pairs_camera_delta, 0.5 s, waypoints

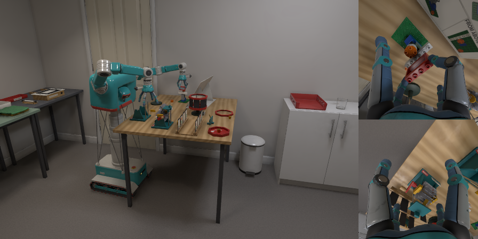R -227 -132 1793, 0 94 34, 32 -32 89, 126, tips 0 -73 123, 72 0 123, 0 72 123, -72 0 123. L 33 -336 2526, 1 94 35, 91 14 -39, 57, tips 0 35 123, 80 0 120, 0 -36 123, -75 0 122. Base. Camera 714, 0 -94 -34

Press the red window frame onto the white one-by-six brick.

R: position x=+0 y=+0 z=+0 thumb thumb_x=+0 thumb_y=+0 thumb_z=+0 index index_x=+0 index_y=+0 index_z=+0 middle middle_x=+0 middle_y=+0 middle_z=+0 ring ring_x=+0 ring_y=+0 ring_z=+0 | L: position x=+4 y=+11 z=+8 rotation rx=+0.0 ry=+0.4 rz=+0.2 grip=-15 thumb thumb_x=+0 thumb_y=-21 thumb_z=-7 index index_x=+3 index_y=+0 index_z=-2 middle middle_x=+0 middle_y=+29 middle_z=-11 ring ring_x=-1 ring_y=+0 ring_z=+0 | base forward=+0 left=+0 turn_left=+0.0
